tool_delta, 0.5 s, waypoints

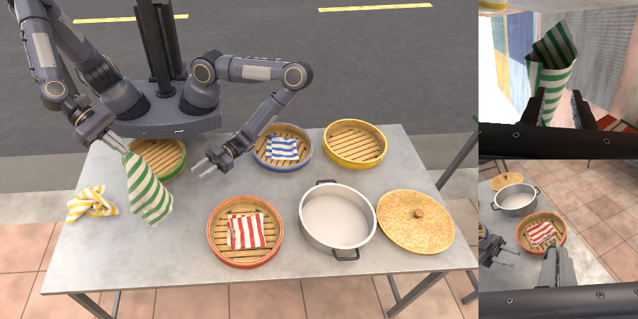R -338 649 604, 73 58 -35, -41 -3 -91, 3. L -165 882 702, -74 0 -67, 67 -1 -74, 34. Base. Camera 1796, -2 76 65, 100 2 0

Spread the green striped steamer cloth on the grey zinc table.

R497499501485532509501 L500500500 B500500500
